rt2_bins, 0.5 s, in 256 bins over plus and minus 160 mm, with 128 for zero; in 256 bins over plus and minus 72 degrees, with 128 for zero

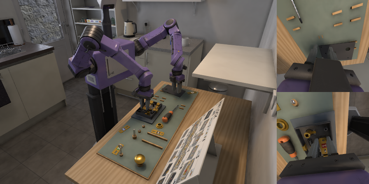R 395 -44 56, 0 0 -100, -98 -21 0, 26. L 445 231 73, 2 7 -100, -97 25 0, 37. Base. Camera 983 -720 679, -59 63 -50, 74 67 -3

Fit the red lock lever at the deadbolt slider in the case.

0 128 128 120 128 128 128 211 128 128 128 128 128 128 154 128 128 128
